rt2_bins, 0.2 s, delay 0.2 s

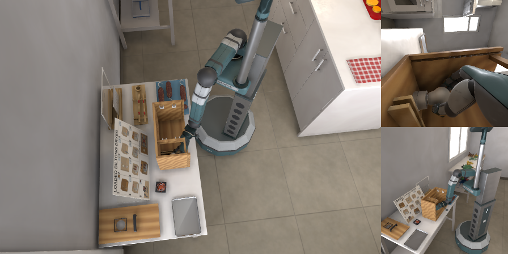R 109 662 856, 44 67 -60, -48 74 47, 39, tips 15 19 125, 21 73 126, 4 72 126. Base. Camera -190 1060 2426, 18 -36 -92, -89 -46 1

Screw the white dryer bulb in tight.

0 128 128 129 112 188 98 201 129 136 125 127 123 127 128 126 128 128 128 128
